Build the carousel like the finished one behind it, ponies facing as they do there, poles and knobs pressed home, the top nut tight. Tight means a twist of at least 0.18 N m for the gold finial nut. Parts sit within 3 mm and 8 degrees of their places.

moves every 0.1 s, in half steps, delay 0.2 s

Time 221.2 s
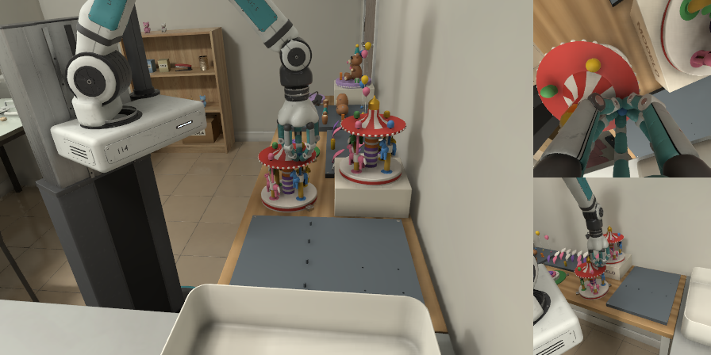C527 R514599473501600500497500400008t500489645i510496644m507511645r490508645l489497645e444462472

hold
R494514499t500530475i461513460m476465459r528467458l541512459
R494504497t500525481i466512469m478469468r525470467l536510468
R496492497t500521486i471510477m482474476r521475475l530509476
R496490497t500518488i474509480m484477480r519478479l527508480
Rt500516490i476507483m485479483r517480482l524508483
R496494499t500515490i478507484m486481484r516482484l522508484
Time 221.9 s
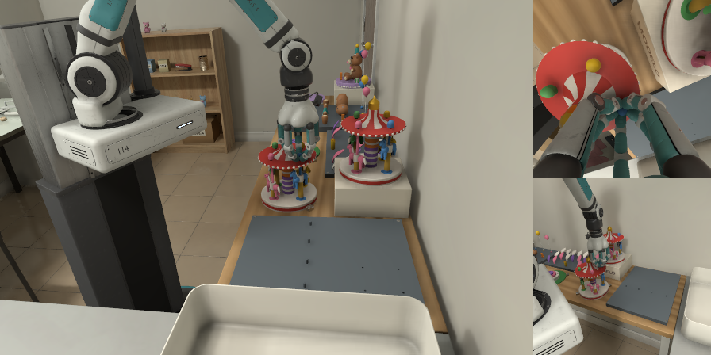C527 R514599473500600500497500400009t500488645i511496645m508510646r491509646l488496645e443462472

Rt500514491i479507485m486483485r514483485l521508485
Rt500511494i484505490m489487490r511487490l515506490
R496498499t500504498i494502497m496495497r504495497l506502497
R496500499t500499500i499500500m500499500r500499500l500499500
Ri500500499m501500500r500500499
Ri500500499m500500499r500500499l500500499
Rt500500499i500500499m500501499r500501499l499500499
R498498500t500498499i502499499m501502499r498502499l497500499
R496482499t500497500i503499500m502503500r498503500l497499500
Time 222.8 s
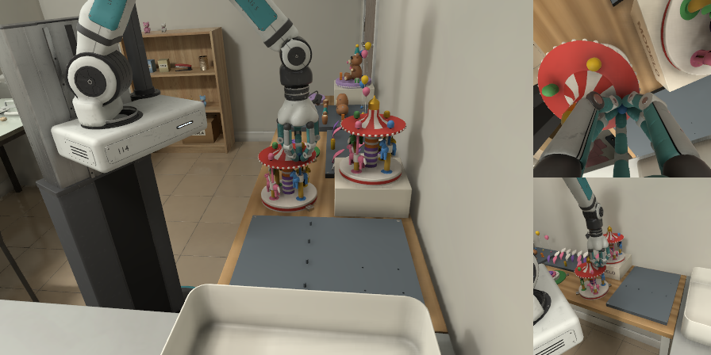C527 R514598473500600500497500400014t500486646i514495646m510512646r490511646l486495646e443462471

R496462499t500497500i503499500
R498428500m501501500
R498398502500498500500m500501500r500501500l499500500
R495382509500490502500r501501500
R489386521500478502500t500497501i503500501m501502501r500503501l497499501
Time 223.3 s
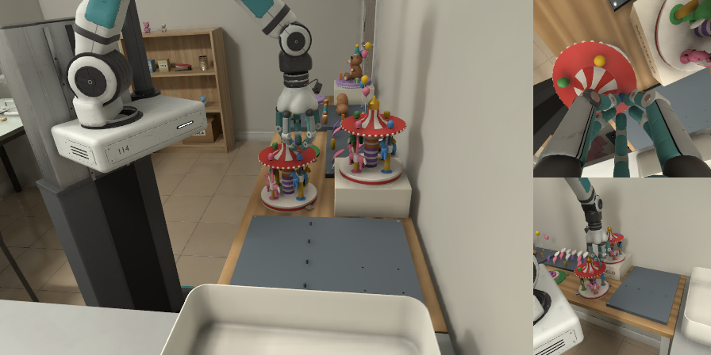C527 R514584473501600500498500400020t500482646i517494646m511514646r488514646l483494646e434457471

R479420545500454500500t500494501i506499501m503505501r497506501l494498501
R467458570500432500500t500490500i509497500m505508500r495508500l491497500
R463482579500420502500t500489500i511496500m507509500r493509500l489497500
R463488579500418502500t500488500i512496500m507510500r493510500l488496500
R464490575502422500500t500488500i512496500m508510500r493510500l488496500
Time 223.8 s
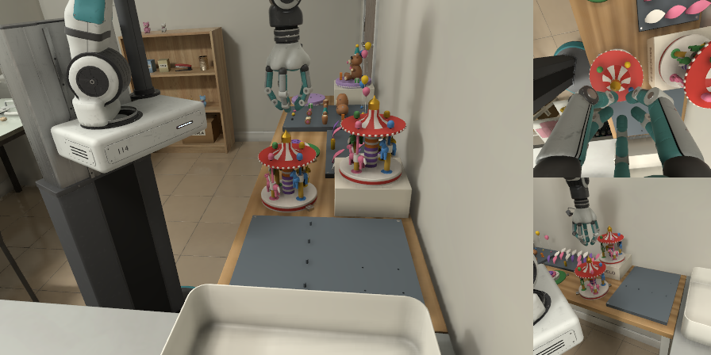C527 R508567486500600500543500410036t500473646i525492646m515521646r485521646l476492646e420453474

R467492568502430500500t500488500i512496500m507510500r493510500l488496500
R476492551502448500500t500491500i509497500m506508500r494508500l490497500
R485494532502468500500
R492498515500484500500
hold
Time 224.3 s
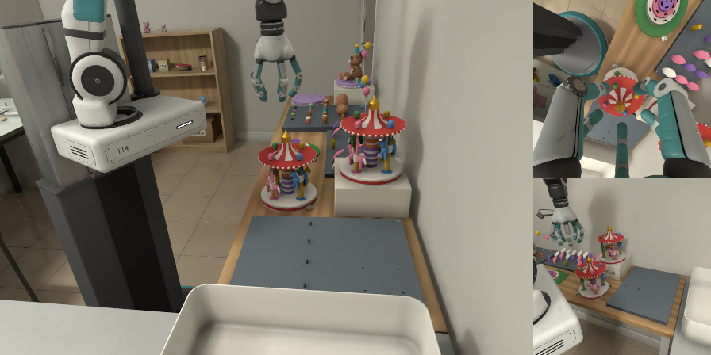C527 R501565502500600500584500446068t500458646i540487647m525533647r475533647l460487646e416452476

hold
R498498498
hold
hold
hold
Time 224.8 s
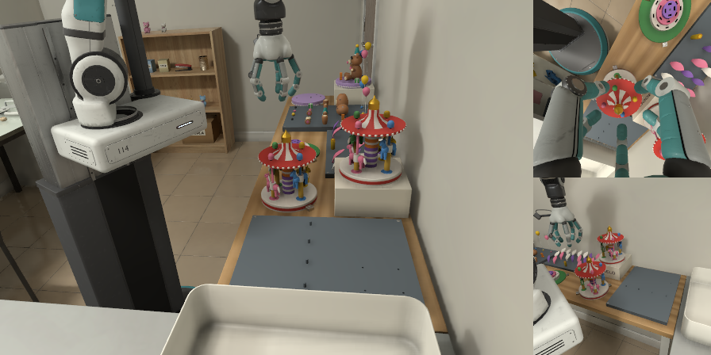C527 R501565503500600500586500448070t500457646i541487647m525534647r475534647l459487646e416452476

hold
hold
hold
hold
hold
